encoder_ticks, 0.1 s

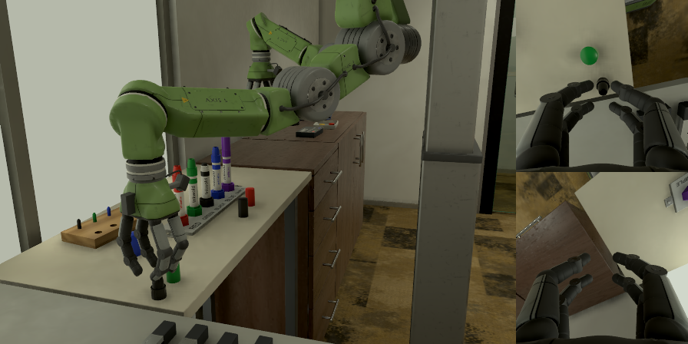R joints 23 -24 89 50 114 154 31, 442 -351 205, 0 0 -100, 50 87 0, 31, tips 19 -24 147, 18 24 146, -18 23 147, -18 -23 146. L joints 51 -19 70 44 40 -117 -27, 338 513 57, 0 0 -100, -97 26 0, 24, tips 19 20 146, 18 -20 147, -18 -20 147, -18 19 147. Torso joints 785. Base. Camera -64 1125 398, 32 -91 -25, -94 -33 -2
2309,1778,3058,2621,3347,3805,2403,31,19,-24,147,18,24,146,-18,23,147,-18,-23,146,2628,1833,2850,2547,2498,712,1746,24,19,20,146,18,-20,147,-18,-20,147,-18,19,147,785,0,0,2048

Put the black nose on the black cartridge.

2309,1778,3057,2622,3348,3804,2405,31,19,-23,146,18,24,147,-18,23,147,-18,-23,147,2629,1843,2813,2546,2474,756,1721,24,19,20,146,18,-20,147,-18,-20,147,-18,20,147,785,0,0,2048
